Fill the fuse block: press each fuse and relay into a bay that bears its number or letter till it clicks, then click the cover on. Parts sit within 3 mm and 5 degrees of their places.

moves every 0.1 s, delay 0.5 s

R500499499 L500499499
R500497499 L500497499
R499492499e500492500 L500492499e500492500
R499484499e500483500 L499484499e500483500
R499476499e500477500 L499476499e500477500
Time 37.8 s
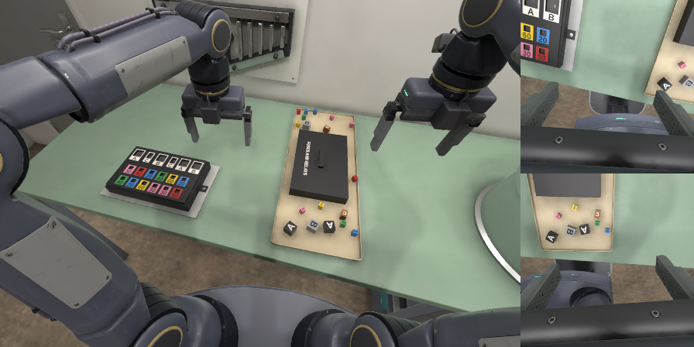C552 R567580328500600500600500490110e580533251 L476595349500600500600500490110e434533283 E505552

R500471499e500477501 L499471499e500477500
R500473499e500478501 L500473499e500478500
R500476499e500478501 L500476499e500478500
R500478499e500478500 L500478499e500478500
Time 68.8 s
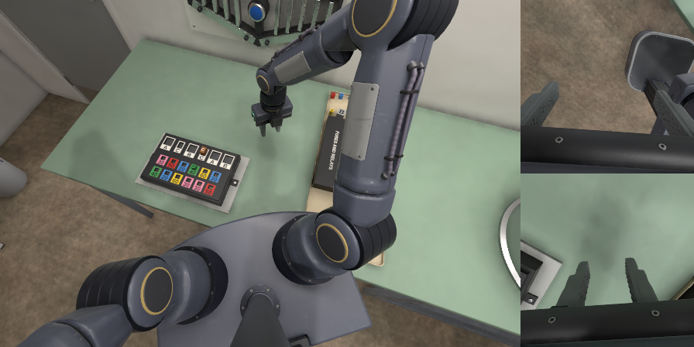C566 R510664363500600500593501538041e541544326 L374599256500600500594500535110e426542197 E485566

R560506527501481500500
R559506526501481500500
R558507526500481500500
R555508525500482500500
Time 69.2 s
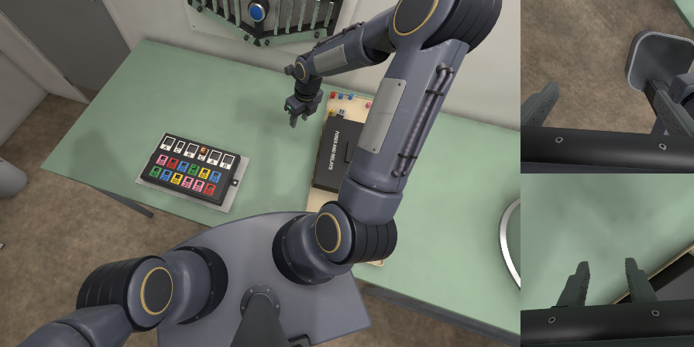C566 R534666375500600499579500561041e557548328 L374599256500600500594500535110e426542197 E485566

R544511520500486500500
R530511513501490499500
R513507506
hold
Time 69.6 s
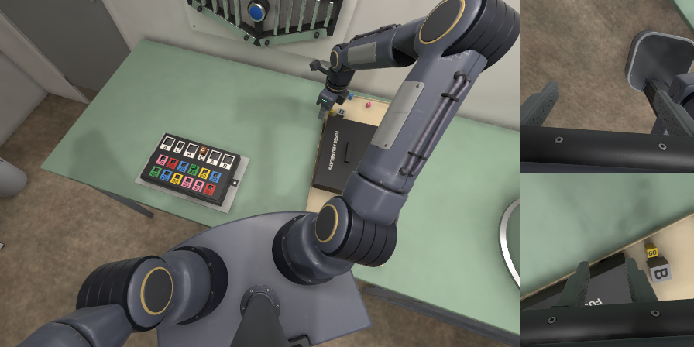C566 R558669386500600500560500580041e570555330 L374599256500600500594500535110e426542197 E485566

R500499499500500500500
hold
hold
hold
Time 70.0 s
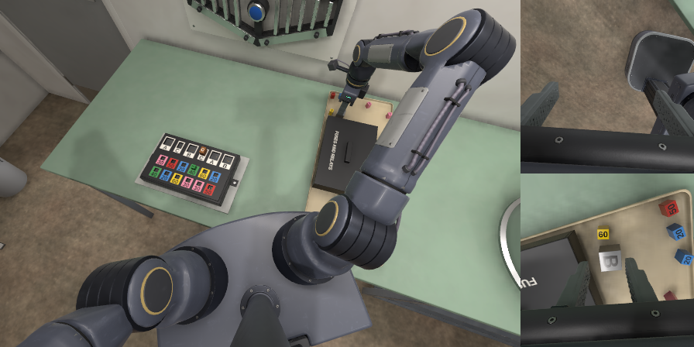C566 R574673393500600500545500590041e578565333 L374599256500600500594500535110e425542196 E485566

hold
R499499499
R498499499
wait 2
R500500499
hold
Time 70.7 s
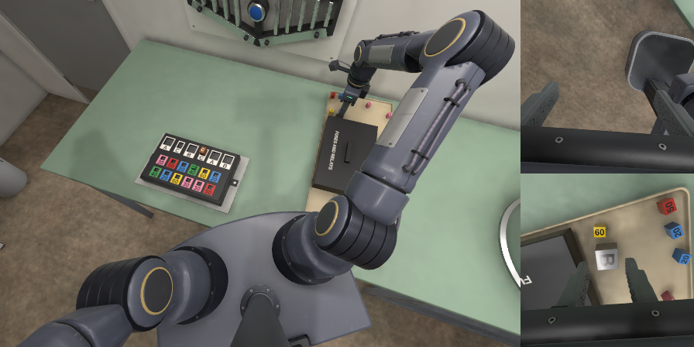C566 R575673394500600500544500590041e579565333 L374599256500600500594500535110e426542196 E485566

R500503499
R500507500
R501512500
R501514500
R501513499
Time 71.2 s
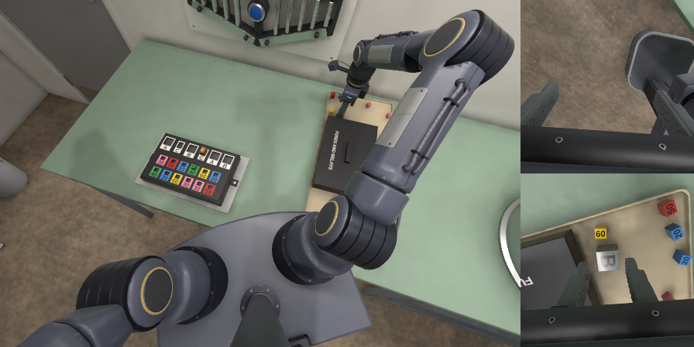C566 R574673394500600500544500590041e579565333 L374599256500600500594500535110e426542196 E485566

R500508499
R500503499
R500501499
hold
